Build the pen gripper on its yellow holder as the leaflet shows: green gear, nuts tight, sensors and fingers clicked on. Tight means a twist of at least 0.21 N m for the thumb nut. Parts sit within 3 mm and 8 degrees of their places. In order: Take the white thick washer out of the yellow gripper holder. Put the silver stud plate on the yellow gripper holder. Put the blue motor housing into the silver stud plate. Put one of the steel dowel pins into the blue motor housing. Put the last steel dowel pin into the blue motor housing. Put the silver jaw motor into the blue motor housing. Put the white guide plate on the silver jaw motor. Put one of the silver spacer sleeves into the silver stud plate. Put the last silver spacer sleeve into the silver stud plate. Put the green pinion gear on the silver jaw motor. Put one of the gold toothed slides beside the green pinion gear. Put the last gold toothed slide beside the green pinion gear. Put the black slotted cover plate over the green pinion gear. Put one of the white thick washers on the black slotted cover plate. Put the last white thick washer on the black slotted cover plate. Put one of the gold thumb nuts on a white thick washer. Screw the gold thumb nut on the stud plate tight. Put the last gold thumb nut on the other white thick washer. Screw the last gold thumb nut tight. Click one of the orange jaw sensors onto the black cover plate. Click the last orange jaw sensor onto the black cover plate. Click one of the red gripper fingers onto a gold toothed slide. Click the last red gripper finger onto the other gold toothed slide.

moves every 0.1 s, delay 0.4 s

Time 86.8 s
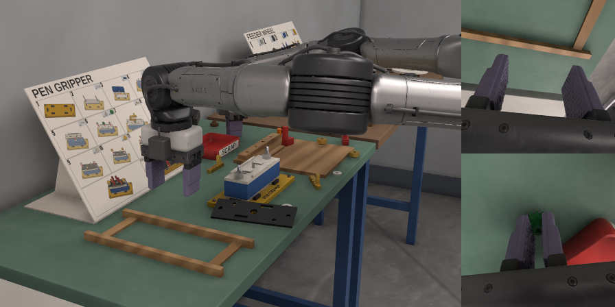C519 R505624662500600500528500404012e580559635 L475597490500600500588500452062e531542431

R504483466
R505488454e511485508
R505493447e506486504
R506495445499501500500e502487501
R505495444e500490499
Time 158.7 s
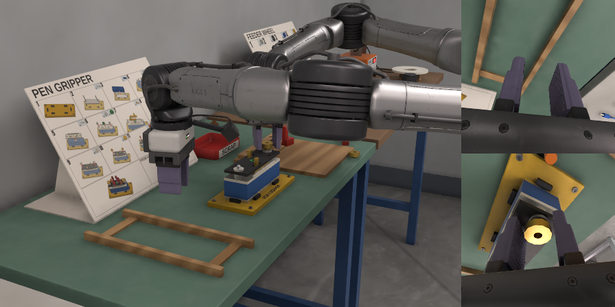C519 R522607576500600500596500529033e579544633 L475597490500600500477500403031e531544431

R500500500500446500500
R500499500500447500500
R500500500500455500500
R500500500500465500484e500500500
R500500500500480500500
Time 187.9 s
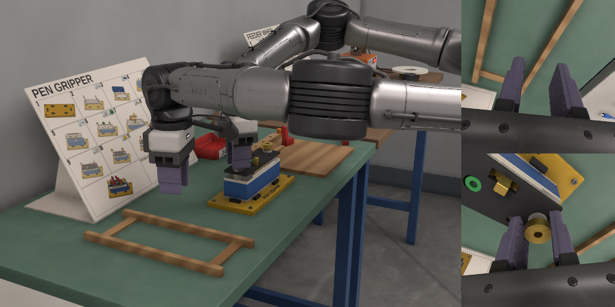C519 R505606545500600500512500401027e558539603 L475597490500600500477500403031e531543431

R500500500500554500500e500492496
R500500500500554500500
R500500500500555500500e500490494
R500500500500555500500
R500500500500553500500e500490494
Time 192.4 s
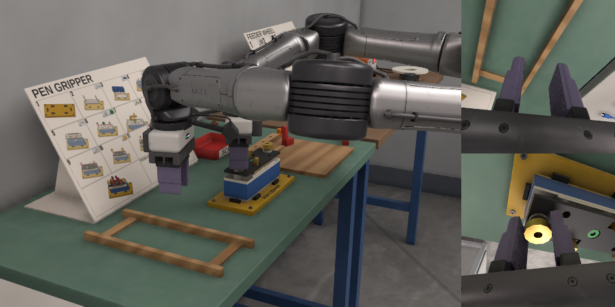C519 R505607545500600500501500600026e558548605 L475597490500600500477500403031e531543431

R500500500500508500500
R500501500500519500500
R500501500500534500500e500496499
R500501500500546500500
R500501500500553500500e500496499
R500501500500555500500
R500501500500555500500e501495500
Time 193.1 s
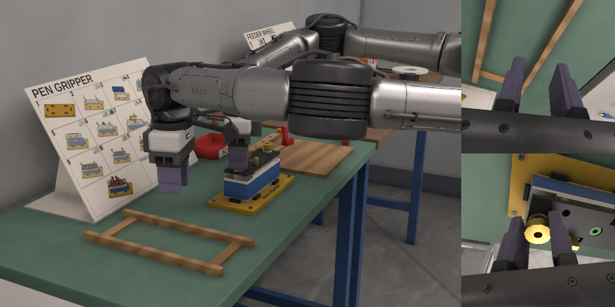C519 R505607545500600500513500599025e558548605 L475597490500600500477500403031e531543431

R500501500500555500500
R500501500500555500500e500494498
R500501500500555500500
R500501500500554500500
R500501500500554500500e500494498
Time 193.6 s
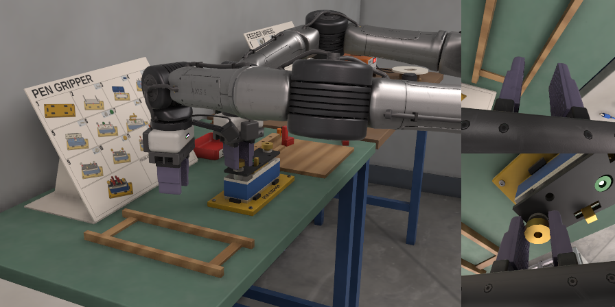C519 R505607545500600500587500550025e558545605 L475597490500600500477500403031e531543431

R500501500500555500500
R500501500500555500500
R500500500500555500500e500494498
R500500500500554500500
R500500500500554500500e500492497
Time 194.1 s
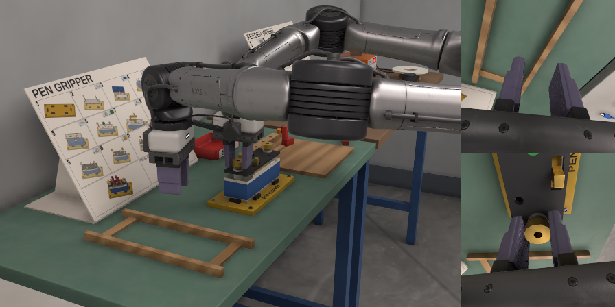C519 R505607544500600500589500455025e558543604 L475597490500600500477500403031e531543431

R500500500500555500500
R500500500500555500500
R500500500500555500500e500492496
R500500500500555500500
R500500500500555500500
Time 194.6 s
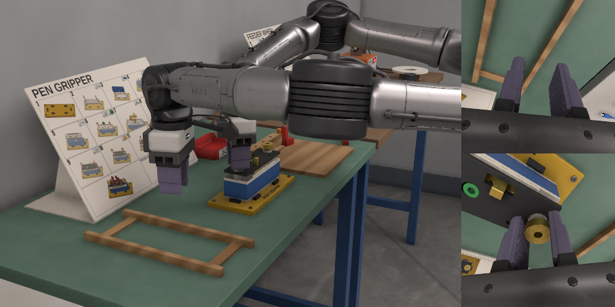C519 R505607545500600500512500401025e558540603 L475597490500600500477500403031e531543431

R500500500500554500500e500492496
R500500500500554500500
R500500500500555500500e500489494
R500500500500553500500
R500500500500544500500
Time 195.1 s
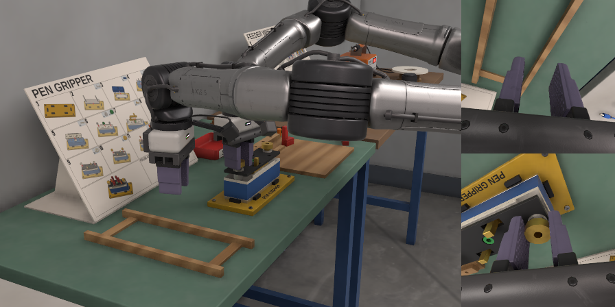C519 R505607545500600500417500444025e558535601 L475597490500600500477500403031e531543431

R500500500500533500510
R500500500500519500508
hold
hold
R500500500500498500500
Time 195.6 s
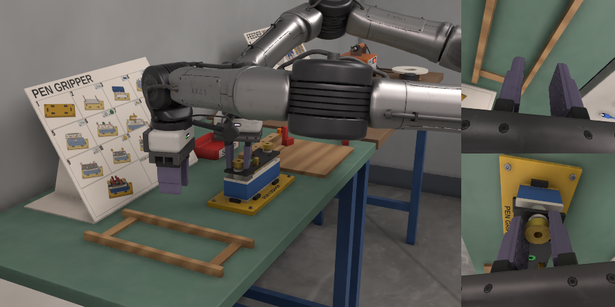C519 R505607545500600500403500523025e559532599 L475597490500600500477500403031e531543431

R500500500500491500500e500499499
R500500500500482500500
R500500500500467500500
R500500500500454500500e499508504
R500500500500447500500
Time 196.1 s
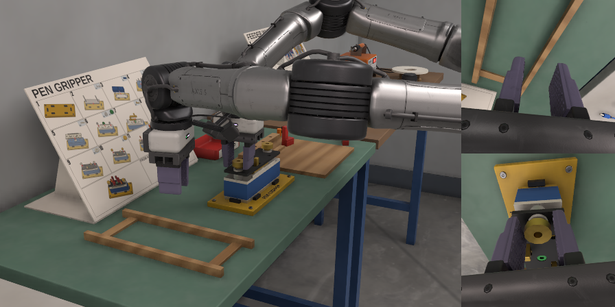C519 R505607545500600500407500537033e559531599 L475597490500600500477500403031e531543431

R500500500500446500500
R500501500500446500500e500508504
R500500500500446500500
R500500500500445500500
R500500500500445500500e500506503
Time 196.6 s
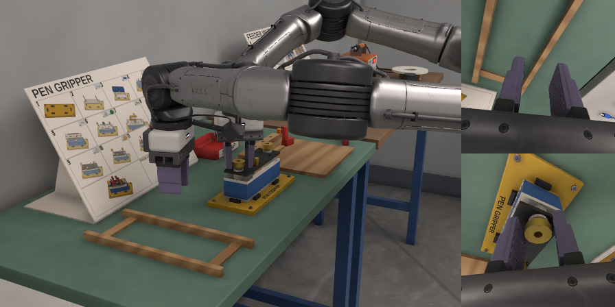C519 R505607545500600500403500475033e558534600 L475597490500600500477500403031e531543431

R500500500500446500500
R500500500500446500500
R500500500500446500500e500507503
R500500500500446500500
R500500500500446500500
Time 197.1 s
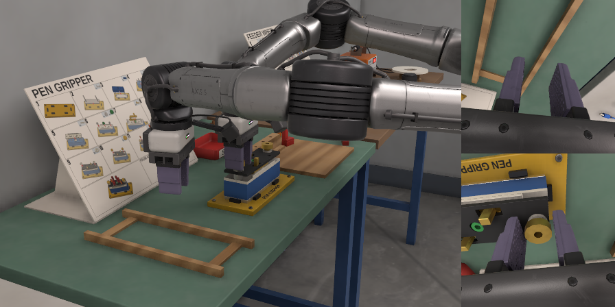C519 R505607545500600500476500403033e558539603 L475597490500600500477500403031e531543431

R500501500500445500500e500504501
R500500500500445500500
R500500500500446500500
R500500500500446500500e501505503
R500500500500446500500
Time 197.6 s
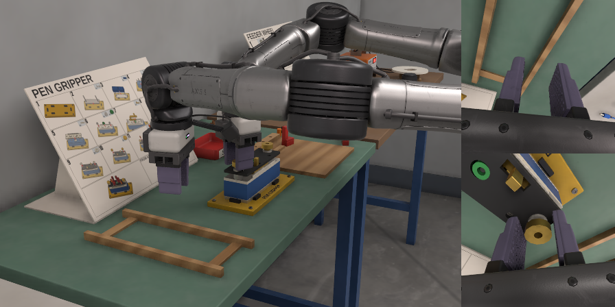C519 R505607545500600500560499420033e558542604 L475597490500600500477500403031e531543431

R500500500500446501500
R500500500500446501500e500503501
R500500500500445500500
R500500500500445500500
R500501500500446500500e500504501
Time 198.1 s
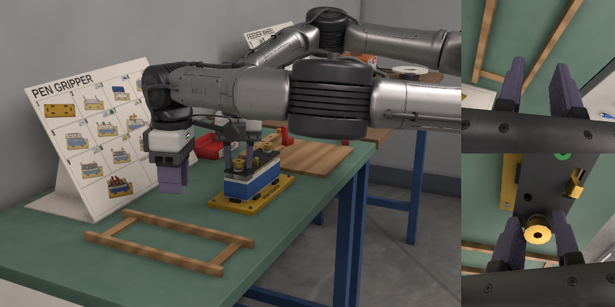C519 R505607545501600500600499505033e558545604 L475597490500600500477500403031e531543431

R500500500500446500500
R500500500500446500500
R500500500500447500500e500501500
R500500500500455500500
R500500500500465500484
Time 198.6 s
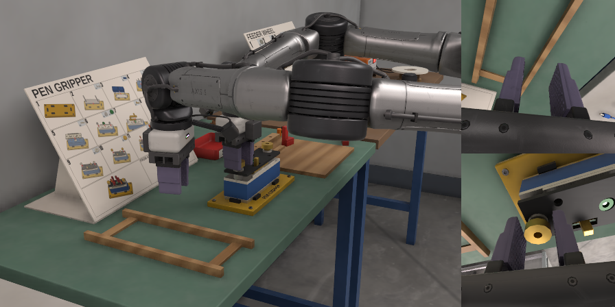C519 R505607545500600500542500591033e558547605 L475597490500600500477500403031e531543431

R500500500500480500500
R500500500500492500500
hold
hold
hold
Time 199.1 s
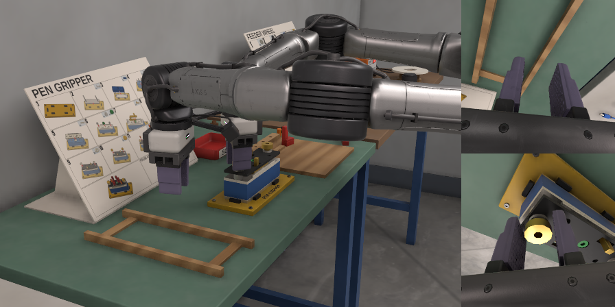C519 R505607545500600500469500595033e558548605 L475597490500600500477500403031e531544431

hold
hold
R500500500500508500500
R500501500500519500500
R500501500500534500490e500496499
R500501500500547500500
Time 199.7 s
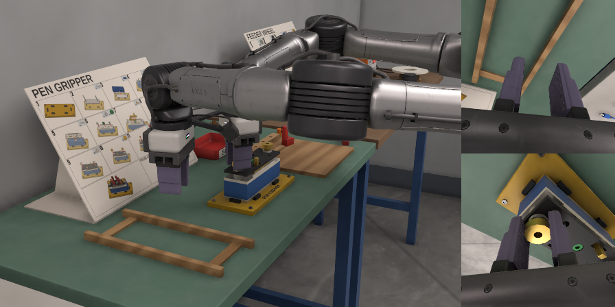C519 R505607545500600500462500592025e558549605 L475597490500600500477500403031e531544431

R500501500500553500500
R500501500500554500500e501497501
R500501500500555500500
R500501500500555500500e500495499
R500501500500555500500
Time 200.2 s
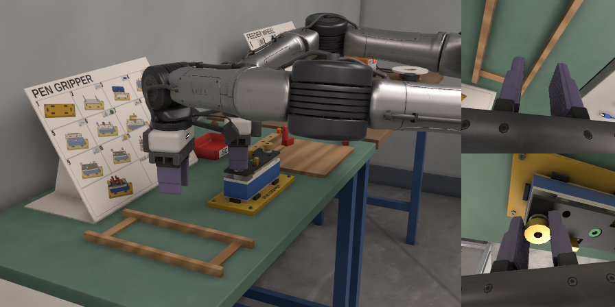C519 R505607545500600500516500599025e558547605 L475597490500600500477500403031e531544431

R500501500500555500500
R500501500500555500500e501495500
R500501500500554500500
R500501500500554500500
R500501500500555500500e500494498
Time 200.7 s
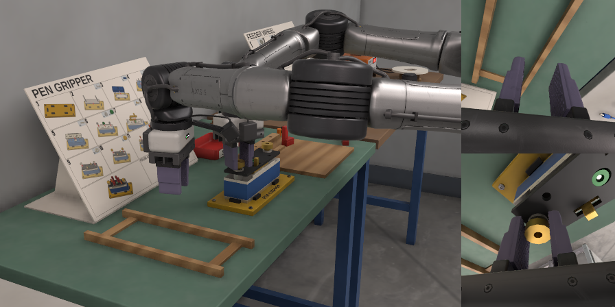C519 R505607544500600500591500541025e558546605 L475597490500600500477500403031e531543431

R500501500500555500500
R500501500500555500500
R500501500500555500500e500495498
R500500500500555500500
R500500500500554500500e500492497
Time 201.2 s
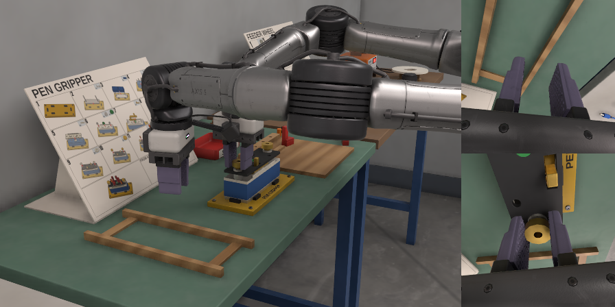C519 R505607544500600500584500446025e558543604 L475597490500600500477500403031e531543431

R500500500500554499500
R500500500500555499500e500492496
R500500500500555500500
R500500500500555500500
R500500500500555500500e500492496
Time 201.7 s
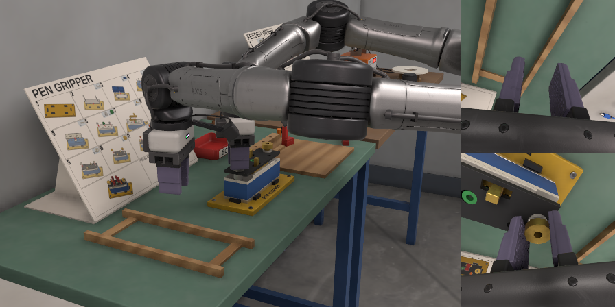C519 R505607545500600500502500400025e558540603 L475597490500600500477500403031e531543431

R500500500500554500500
R500500500500554500500e500490495
R500500500500555500500
R500500500500553500500
R500500500500544500500e500492495
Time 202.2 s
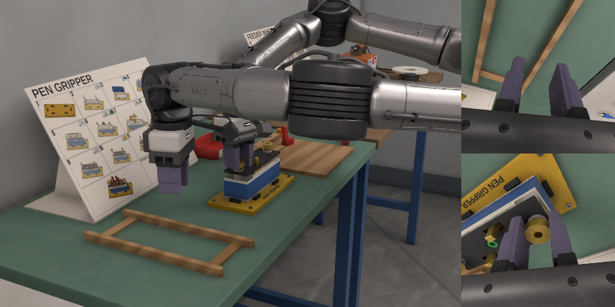C519 R505607545500600500417500444025e558537602 L475597490500600500477500403031e531544431

R500500500500533500510
R500500500500519500508
hold
hold
hold
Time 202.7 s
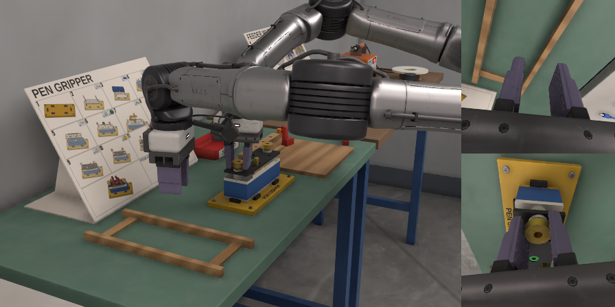C519 R505607545500600500406500533025e559531599 L475597490500600500477500403031e531543431

hold
R500500500500498500500
R500500500500492500500
R500500500500482500500
R500500500500467500500
R500500500500454500500e500507504
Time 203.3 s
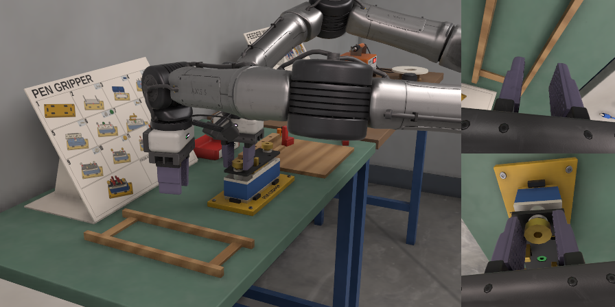C519 R505607545500600500408500539033e559531599 L475597490500600500477500403031e531543431

R500501500500447500500
R500500500500445500500e500507504
R500500500500446500500
R500500500500446500500
R500501500500446500500e500509504
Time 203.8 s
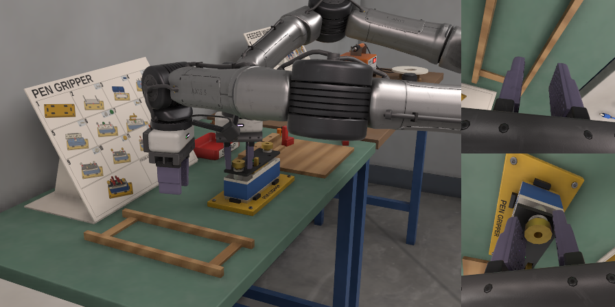C519 R505607544500600500403500476033e558535601 L475597490500600500477500403031e531544431

R500500500500446500500
R500500500500445500500e500505502
R500500501500445500500
R500499500500446500500
R500500500500446500500e499506501
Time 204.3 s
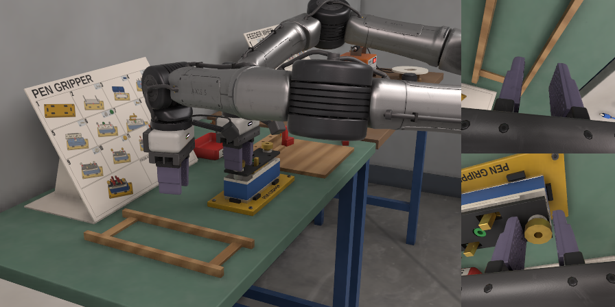C519 R505607544500600500466500406033e558539603 L475597490500600500477500403031e531543431

R500501500500446500500
R500500500500446500500e500504501
R500500500500446500500
R500500499500445500500e500504501
R500500500500445500500
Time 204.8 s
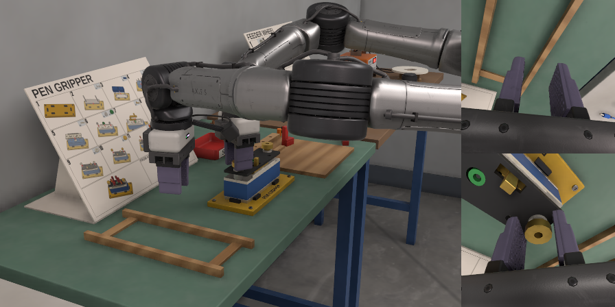C519 R505607545500600500552499414033e558542604 L475597490500600500477500403031e531543431

R500500500500446501500
R500500500500446501500e500503501
R500500500500446500500
R500500500500446500500
R500501500500446500500e500505501
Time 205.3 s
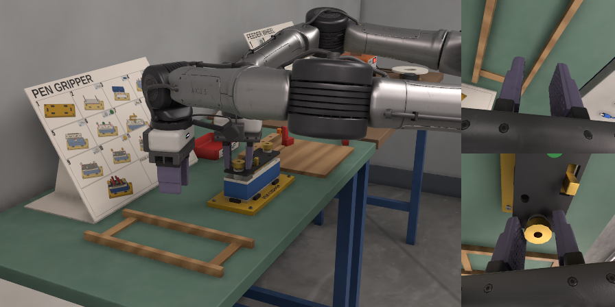C519 R505607545500600500600500496033e558544604 L475597490500600500477500403031e531543431

R500500500500445500500
R500500500500445500500e500501500
R500500500500446500500
R500500500500448500500
R500500500500455500500e500501500
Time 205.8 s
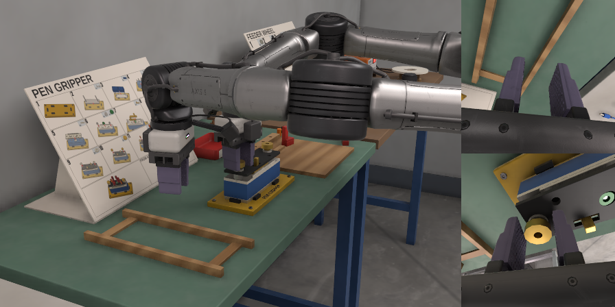C519 R505607545500600500559500581033e558547605 L475597490500600500477500403031e531543431

R500500500500465500484
R500500500500480500500
R500500500500492500500
hold
hold
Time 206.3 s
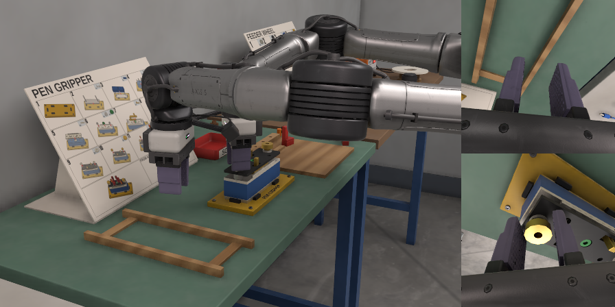C519 R505607545500600500469500595033e558548605 L475597490500600500477500403031e531544430

hold
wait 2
R500500500500508500500
R500501500500519500500
R500501500500534500500
R500501500500547500500e501497501
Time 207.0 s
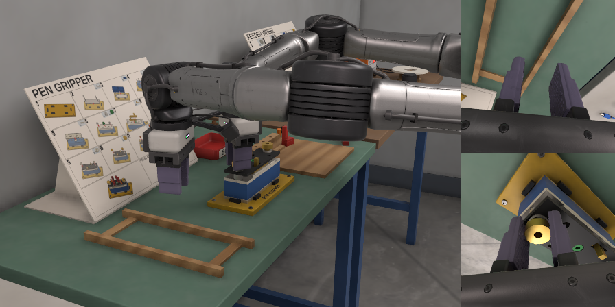C519 R505607545500600500462500593025e558548605 L475597490500600500477500403031e531544430

R500501500500554500500
R500501500500555500500e500495499
R500501500500555500500
R500501500500555500500
R500501500500555500500e500496499
